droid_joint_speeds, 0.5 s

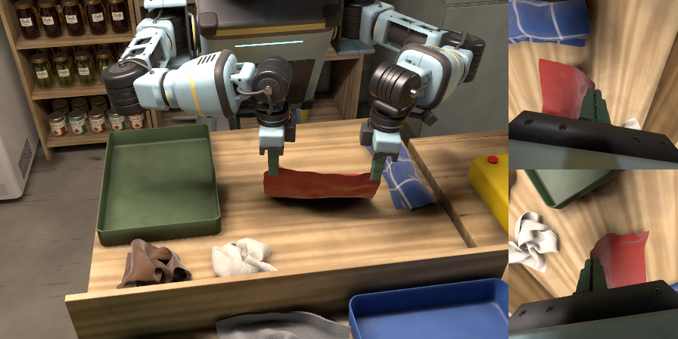R joints 123 18 -80 89 92 -100 -6, 525 -47 134, 2 2 -100, -97 23 -1, 2. L joints 123 30 -80 84 93 -100 -49, 572 159 133, 0 -4 -100, 97 -23 1, 2. Torso joints 369. Base. Camera 1396 -199 832, -78 10 -62, 14 99 -1

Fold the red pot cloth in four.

[0.29, -0.05, 0.08, 0.06, 0.20, -0.04, -0.08, 0.97, 0.19, 0.29, 0.20, 0.38, 0.23, -0.14, 0.39, 0.99, 0.000, 0.000, 0.000, 0.000]
